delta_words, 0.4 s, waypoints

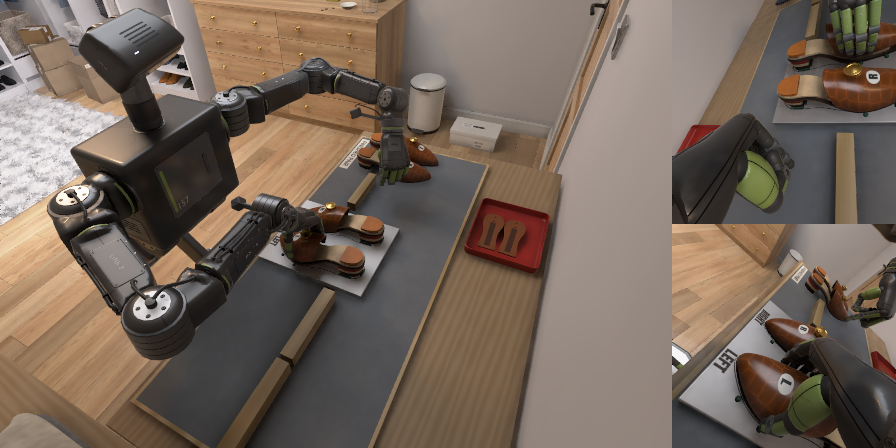R -127 715 692, 0 100 0, 43 0 90, 73, tips 15 2 125, 21 89 126, 4 90 125, -13 89 121, -28 88 110. L 101 685 887, -12 99 7, -12 -8 99, 0, tips 21 -44 80, 18 -46 124, 6 -43 74, -10 -40 67, -22 -39 60. Base. Camera 775, -3 69 72, 100 5 0

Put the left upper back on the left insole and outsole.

R right 1 down 7 tipaway 0 close 15t500529499i499485499m500492499r500495500l500501500 L right 0t500500500i500498501m500499501r500500500l500501500 B500500500
